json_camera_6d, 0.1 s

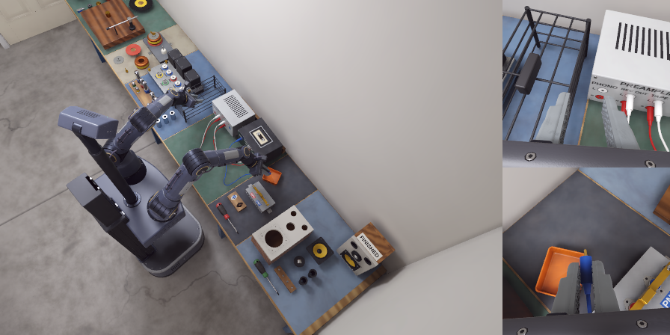R 85 25 1798, 61 42 67, -12 89 -45, 12. L -304 -393 1941, 51 -15 85, 69 66 -30, 33. Base. Camera 1779, 4 -45 -89
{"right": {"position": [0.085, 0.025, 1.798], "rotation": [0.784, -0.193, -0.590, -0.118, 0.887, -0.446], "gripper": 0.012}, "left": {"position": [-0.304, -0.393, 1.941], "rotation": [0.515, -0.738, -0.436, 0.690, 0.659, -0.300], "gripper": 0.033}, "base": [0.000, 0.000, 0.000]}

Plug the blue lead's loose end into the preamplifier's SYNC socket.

{"right": {"position": [0.038, 0.011, 1.778], "rotation": [0.792, -0.241, -0.561, -0.044, 0.894, -0.446], "gripper": 0.000}, "left": {"position": [-0.304, -0.393, 1.940], "rotation": [0.515, -0.738, -0.436, 0.690, 0.659, -0.300], "gripper": 0.033}, "base": [0.000, 0.000, 0.000]}
